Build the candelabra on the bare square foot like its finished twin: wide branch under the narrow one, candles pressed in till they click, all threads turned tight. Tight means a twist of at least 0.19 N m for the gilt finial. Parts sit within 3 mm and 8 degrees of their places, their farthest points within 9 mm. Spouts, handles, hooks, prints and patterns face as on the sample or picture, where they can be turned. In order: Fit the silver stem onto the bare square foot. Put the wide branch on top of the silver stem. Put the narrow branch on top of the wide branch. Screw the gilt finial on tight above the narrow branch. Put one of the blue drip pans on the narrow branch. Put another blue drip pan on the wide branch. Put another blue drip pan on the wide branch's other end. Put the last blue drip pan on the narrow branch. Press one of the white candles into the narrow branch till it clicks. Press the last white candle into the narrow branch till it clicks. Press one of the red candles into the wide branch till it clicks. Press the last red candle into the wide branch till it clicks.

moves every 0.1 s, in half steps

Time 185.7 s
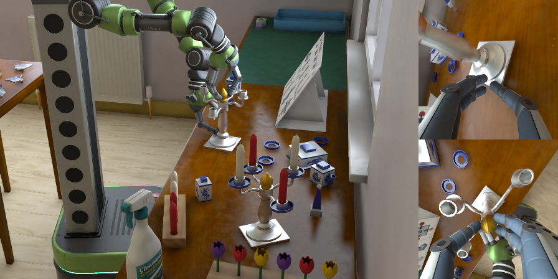C528 R508668644499600500412499453022t500480645i512519647m488519646e410606658 L504705658550570449422562508004t500511645i512490646m488490646e447599734

R500500500501368498500
R502500501501364498500t500498501i500498500m500498501
R503500500503364500500t500502500i500496499m500498500
R500500500502376501500t500507499i500493498m500495499
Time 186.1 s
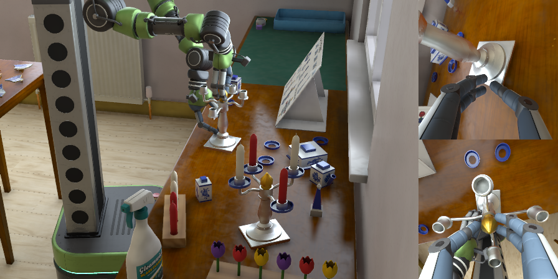C528 R508668645500600500475500403024t500478645i512520647m488519647e422608655 L504705658550570449422562508004t500511645i512490646m488490646e447599734

R501498498502450501500t500510497i500490497m500493498 Lt500523506
R501498498500538500500m500494498
R501498498499604502500t500508498i500490497m500492498
R500498500500628500500i500491497
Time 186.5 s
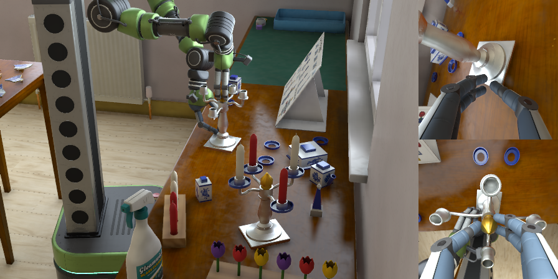C528 R508668644499600500473500404019t500481644i512517646m488518646e422608655 L504705658550570449422562508004t500511646i512490646m488490646e446599734

R501498498500634500500
R500498500500632500500i500492498m500494498
R500498500498626499500t500507498i500493498m500495498
R500500500498620499500t500506498i500494498m500496498
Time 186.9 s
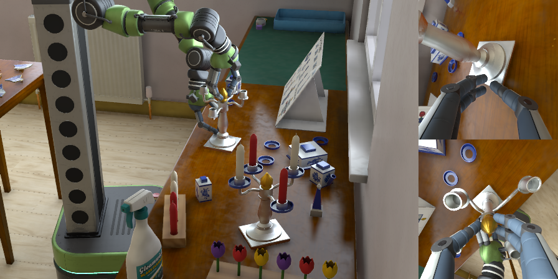C528 R509668644498600501411499454019t500481645i512517647m488517646e411606658 L504705658550570449422562508004t500511646i512490646m488490646e446599734

R500498500500574497500t500503499i500497499m500498499
R500498500500496497500t500501500i500500499m500500501 Lt500522505
R499500502498430499500t500498500i500501500m500501500
R499500502498390499500t500497500i500502500m500503500
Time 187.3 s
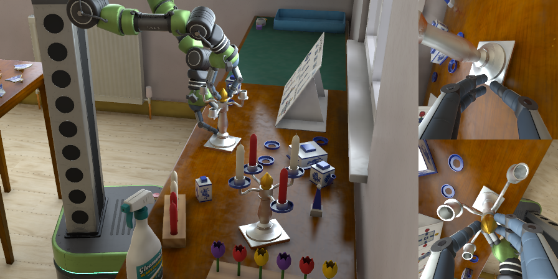C528 R508668644499600501406499466021t500480645i512518647m488518647e409606658 L504705658550570449422562508004t500511646i512490646m488490646e446599734

R500500500500374500500t500497500i500503500
R502500501501366498500m500503500
R503498500501366498500t500503501i500498500m500498500
R501498498502366501500t500504499i500495499m500496499
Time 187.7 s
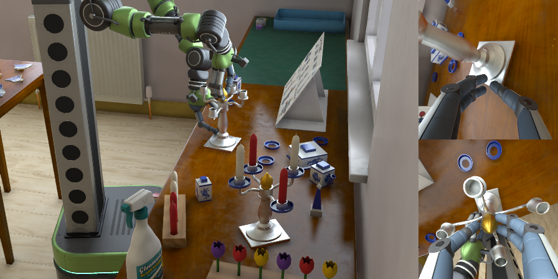C528 R508668645500600500459500409026t500478645i512521647m488521647e419608656 L504705658550570449422562508004t500511646i512490646m488490646e446599734

R500498500502376501500t500503500i500498500m500498500
R500500500502416501500t500502499i500497499m500498499
Rt500505498i500495498m500495498
R500500500499488502500t500509497i500492497m500492498
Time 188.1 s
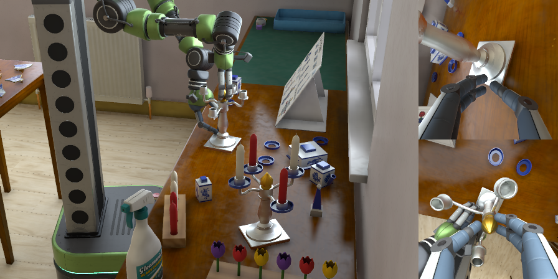C528 R508668644500600501514500401021t500481645i512519647m488519646e429608653 L504705658550570449422562508004t500511646i512490646m488490646e446599734

Rm500493498
R500498500499500502500i500492498m500492498
hold
R501498498500512500500t500504499i500494499m500494499
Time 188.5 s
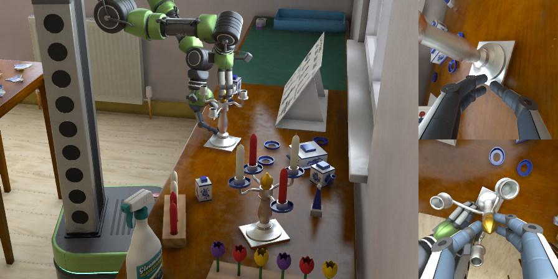C528 R508668645500600500515500401019t500482644i512518646m488518646e429608653 L504705658550570449422562508004t500511646i512490646m488490646e446599734

R501500498500550500500
R500500500500594500500i500495498m500495498 L495512506
R500500500500622500500i500496498
R500500500500632500500t500504499i500497499m500497499
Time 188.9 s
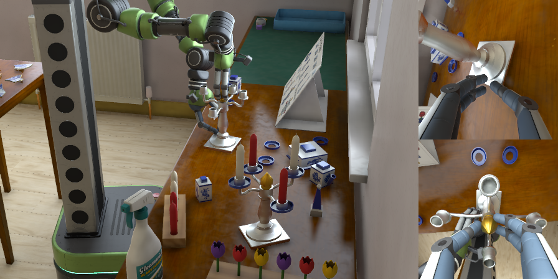C528 R508668644499600500469500405019t500481645i512518646m488518646e422608655 L504705658550570449422562508004t500511646i512490646m488490646e446599734

R500500500500634500500
R500500500498632499500t500506498i500495499m500495499
R498500499498626499500t500507497i500494498m500494498
R497500500498616499500t500507498i500495498
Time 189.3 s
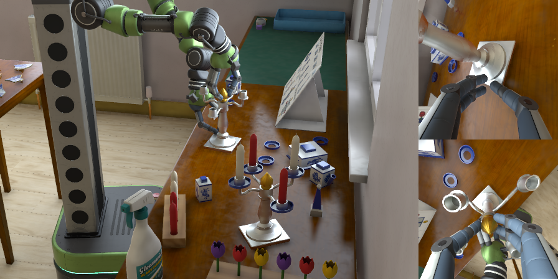C528 R509668644498600500409499458019t500481645i512518646m488518646e410606658 L504705658550570449422562508004t500512646i512490646m488490646e446599734

R499500502500558497500t500503499i500498499m500498499
R499500502500480497500t500499500i500501500m500501500
R499500502498418499500t500498500i500502500m500502500 Lt500521504
R499500502500384500500t500497500i500503500m500504500
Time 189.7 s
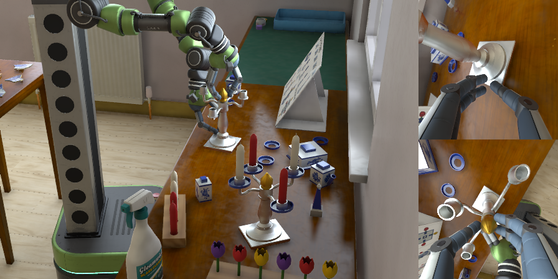C528 R508668644499600500407500463022t500479645i512519646m488519646e409606658 L504705658550570449422562508004t500512646i512490646m488490646e446599734

R500500503500372500500t500498500i500503500
R500498503501366498500 Lt500520505
R500498500500366500500i500499500m500500501
R500498500502366501500t500503499i500497499m500497499
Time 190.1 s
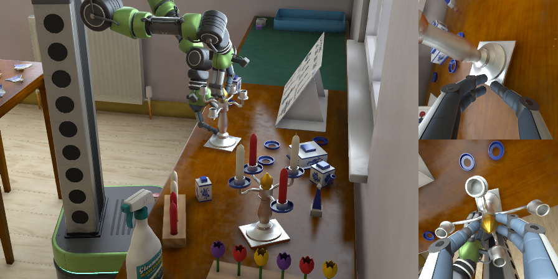C528 R508668644500600499462499407027t500477645i512521646m488522646e420608656 L504705658550570449422562508005t500512645i512490646m488490646e446599734

R500498500502400501500t500503500i500497500m500496500 Lt500519505
R500500500502484501500i500498499m500497499
R498500499500568503500t500506499i500495499m500495499
R497500500499618502500
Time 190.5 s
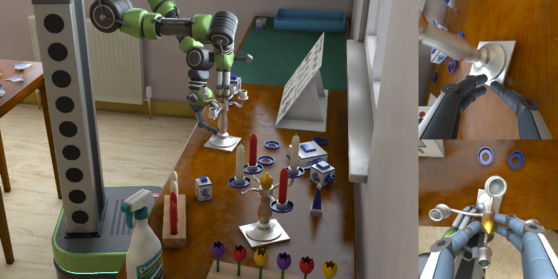C528 R509668644499600500485500401021t500480645i512518646m488519646e424608654 L504705658550570449422562508005t500512645i512490646m488490646e446599734

R499500502500632500500t500504498i500498499m500497499
R499500502501634498500t500504498i500498499m500497499 Lt500519506
R497500500501632498500t500505498i500497499m500496499 Lt500518506
R497498500498624499500t500506498i500495499m500495498
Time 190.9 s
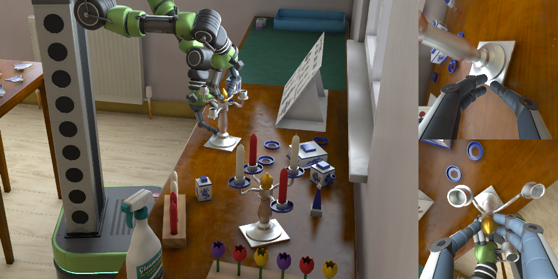C528 R509668644499600501417499444020t500481644i512517645m488518646e412607658 L504705658550570449422562508004t500511646i512490646m488490646e446599734

R499498502498610499500t500505498i500496499
R499498502500544497500t500502500i500499500m500499500 L495512506
R500498503500468497500t500499500i500502500m500502500 Lt500519505
R500498503498410499500t500498500i500503500m500503500
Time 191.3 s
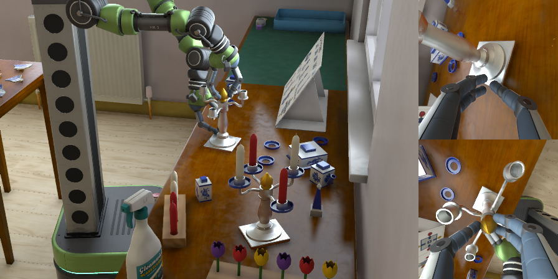C528 R508668644499600501403500475021t500479645i512517646m488518646e408606657 L504705658550570449422562508004t500511646i512490646m488490646e446599734

R500500503498382499500
R500500503501370498500
R502500501503366500500 Lt500519504
R500498500503366500500t500498501i500501501m500501501
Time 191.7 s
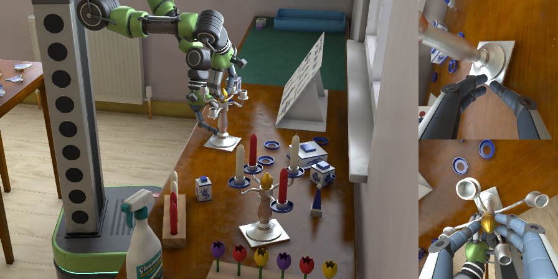C528 R508668644500600500448500415025t500478644i512520646m488521646e418607656 L504705658550570449422562508004t500511646i512490646m488490646e446599734

R500498500500366500500t500502500i500498500m500498500
R500498500500416500500t500507498i500494499m500495499
R500500500500504503500t500510497i500492498m500492498
R500500500500582503500i500493498m500493498
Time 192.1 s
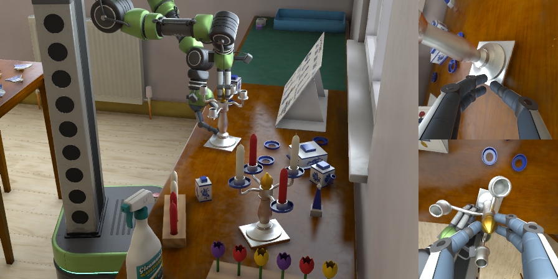C528 R508668644500600500501500400020t500481644i512519646m488519646e426608654 L504705658550570449422561508004t500511646i512490646m488490646e446599734

R500498500500622500500t500507498i500493498m500493498
R499498502500632500500
R497500500500634500500
R499500502500630497500t500508498
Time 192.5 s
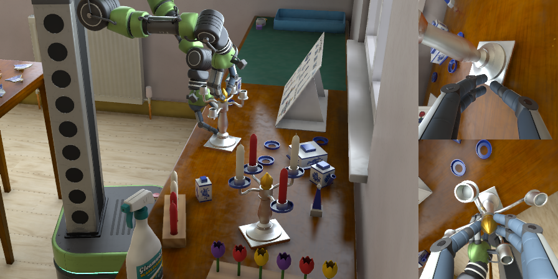C528 R509668644498600500428499431019t500481644i512517646m488518646e415607657 L504705658550570449422562508004t500511646i512490646m488490646e446599734

R499498502500624497500
R499498502500600497500t500506499i500496499m500496499
R499500502500528497500t500502500i500499500m500499500
R499500502498456499500t500499500i500501500m500501500
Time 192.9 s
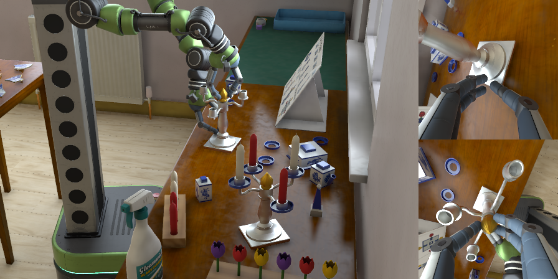C528 R509668644499600501402500483019t500481644i512517646m488518646e407606657 L504705658550570449422562508004t500511646i512490646m488490646e446599734

R497500503498402499500t500498500i500502500m500502500
R500500503500378500500
R500500503500368500500
R502498501501366498500t500498501i500499501m500500501 Lt500518504
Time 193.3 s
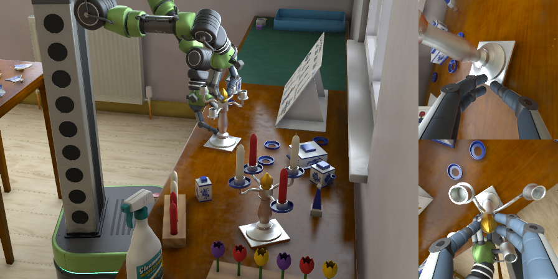C528 R508668644499600500434499425024t500479645i512520646m488520646e415607657 L504705658550570449422562508004t500511646i512490646m488490646e446599734

R500498500501366498500t500501500i500498500m500499500
R500498500502368501500t500506499i500495499m500496499
R500498500502432501500t500510497i500492497m500493498 Lt500518505
R502498501502522501500
